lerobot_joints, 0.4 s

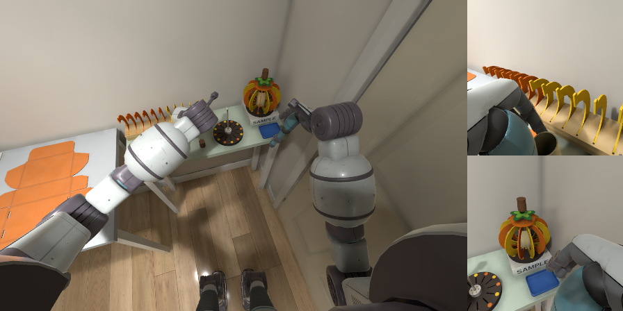R joints 10 13 1 133 15 -93 49, 537 -196 211, 12 46 -88, 88 -46 -12, 119, tips 21 -14 152, 30 130 154, 6 130 155. L joints 39 27 -50 104 -5 -101 114, 674 142 100, 32 -11 -94, -42 -91 -4, 18, tips 21 -31 154, 23 -85 155, 9 -54 84. Torso joints 554. Base. Camera 115 -4 758, 51 -3 -86, -6 -100 0
{"right_j1.pos": 10.2, "right_j2.pos": 12.9, "right_j3.pos": 0.6, "right_j4.pos": 133.3, "right_j5.pos": 15.3, "right_j6.pos": -92.8, "right_j7.pos": 49.2, "right_grip.pos": 100, "right_thumb_x.pos": 21.3, "right_thumb_y.pos": -13.6, "right_thumb_z.pos": 151.9, "right_index_x.pos": 29.9, "right_index_y.pos": 129.6, "right_index_z.pos": 153.6, "right_middle_x.pos": 5.7, "right_middle_y.pos": 130.3, "right_middle_z.pos": 154.5, "left_j1.pos": 39.1, "left_j2.pos": 26.7, "left_j3.pos": -49.8, "left_j4.pos": 104.5, "left_j5.pos": -4.5, "left_j6.pos": -101.4, "left_j7.pos": 114.2, "left_grip.pos": 15, "left_thumb_x.pos": 21.3, "left_thumb_y.pos": -31.0, "left_thumb_z.pos": 153.5, "left_index_x.pos": 22.7, "left_index_y.pos": -84.8, "left_index_z.pos": 154.9, "left_middle_x.pos": 8.9, "left_middle_y.pos": -54.1, "left_middle_z.pos": 84.5, "t1.pos": 554.1, "forward.pos": 0.0, "left.pos": 0.0, "turn_left.pos": 0.0}

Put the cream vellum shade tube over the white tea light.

{"right_j1.pos": 10.3, "right_j2.pos": 12.9, "right_j3.pos": 0.6, "right_j4.pos": 133.4, "right_j5.pos": 15.3, "right_j6.pos": -92.8, "right_j7.pos": 49.2, "right_grip.pos": 100, "right_thumb_x.pos": 21.2, "right_thumb_y.pos": -13.5, "right_thumb_z.pos": 151.9, "right_index_x.pos": 30.0, "right_index_y.pos": 129.5, "right_index_z.pos": 153.6, "right_middle_x.pos": 5.7, "right_middle_y.pos": 130.2, "right_middle_z.pos": 154.5, "left_j1.pos": 40.3, "left_j2.pos": 27.3, "left_j3.pos": -50.3, "left_j4.pos": 105.8, "left_j5.pos": -3.2, "left_j6.pos": -101.3, "left_j7.pos": 112.6, "left_grip.pos": 3, "left_thumb_x.pos": 21.6, "left_thumb_y.pos": -37.4, "left_thumb_z.pos": 152.5, "left_index_x.pos": 23.5, "left_index_y.pos": -78.6, "left_index_z.pos": 153.8, "left_middle_x.pos": 8.9, "left_middle_y.pos": -53.9, "left_middle_z.pos": 84.3, "t1.pos": 553.7, "forward.pos": 0.1, "left.pos": 0.1, "turn_left.pos": 0.0}
